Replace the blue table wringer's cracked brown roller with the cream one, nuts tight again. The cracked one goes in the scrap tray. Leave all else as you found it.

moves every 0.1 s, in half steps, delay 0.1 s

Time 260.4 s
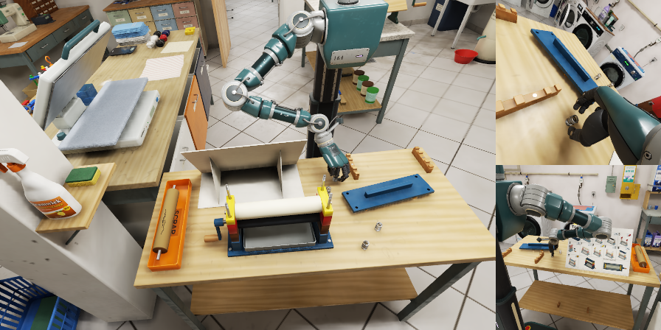C544 R571693421503600496553495415035t515522624i524572625m507571625r490540566l479539560e480620462

hold
R502502502t500505500i500496500m500496500
Rt500504500i500496500m500496500
Rt500504500i500496500m500496500
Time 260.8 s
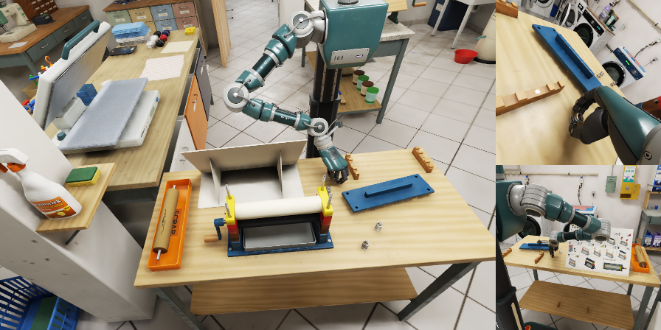C544 R571696421503600496553495415025t515527624i524568625m507568625r490540566l479539560e481621463

Rt500504500i500496500m500496500
Rt500504500i500496500m500496500
Rt500504500i500495500m500496500
Rt500504500i500495500m500495500
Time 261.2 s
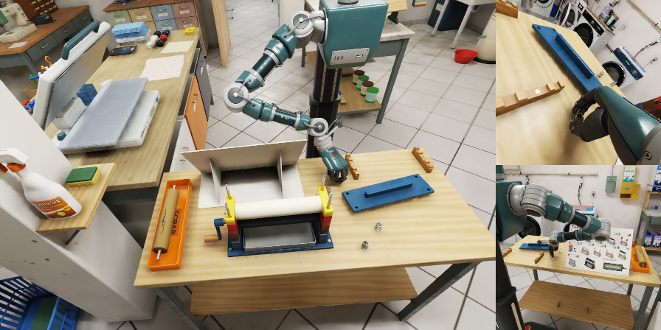C544 R571696421503600496553495415016t515532624i524563625m507563625r490540566l479539560e481621463

Rt500499500i500495500m500501500
Rt500504499i500499500m500498499
Rt501512496i499497498m499495497r500500498l500500498
Rt501515495i499496498m499493497r500500497l501500497
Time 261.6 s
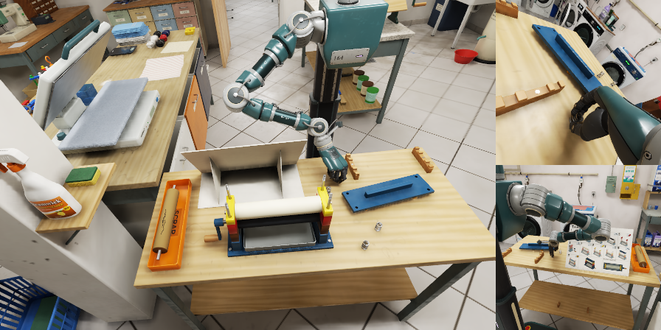C544 R571696421503600496553495415013t515532625i524559626m507562625r490540566l479539560e481621463

Ri499495498r500500497
Ri499494498m500494498r500500497l501501497
R502498502t501511497r500500497
R502490502r500500497l500500498
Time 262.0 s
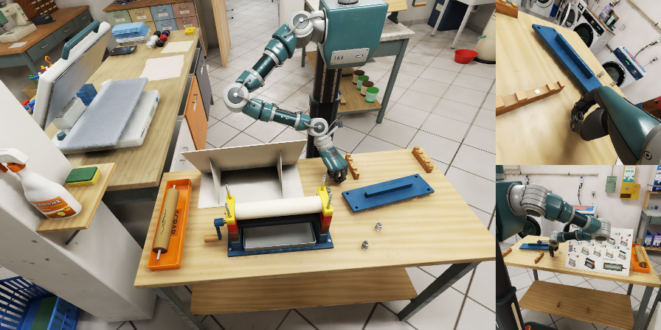C544 R571696421503600496553495415010t515535624i524559625m506561625r490540563l479539557e481621463

R500476502r500500497l500500498
R500456500
R500438498r500501497l500501498e484464491
R494416491500504500500e481452490
